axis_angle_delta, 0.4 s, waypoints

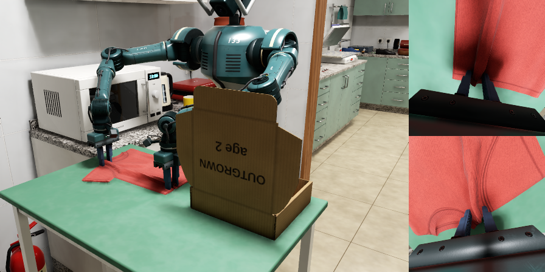R 485 -272 14, 0 -1 -100, 100 1 0, 25. L 481 58 14, 0 0 -100, -100 0 0, 25. Base. Camera 1254 770 528, -76 -57 -32, -60 80 0

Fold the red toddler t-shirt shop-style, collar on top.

right position: -0.5 -0.1 -0.3; rotation: 0.61 0.79 -0.01 0.4; gripper: 1.9
left position: -0.5 0.1 -0.4; rotation: 0.92 0.38 -0.01 0.4; gripper: 1.9
base: 0.0 0.0 0.0
